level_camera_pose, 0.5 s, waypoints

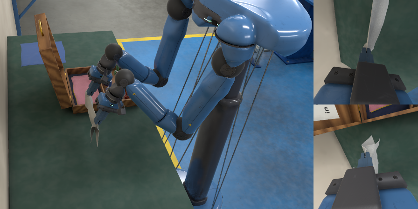R -190 968 1206, -43 89 -14, 85 45 27, 2. L -132 966 1024, -43 89 -14, 85 45 28, 2. Base. Camera 1162, 7 64 77, 99 -11 0
R452742552457589486585545527002 L467742506457589486585545528002 B500500500

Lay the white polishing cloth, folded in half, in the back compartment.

R455742553457589486585545527000 L470742507457589486585546528000
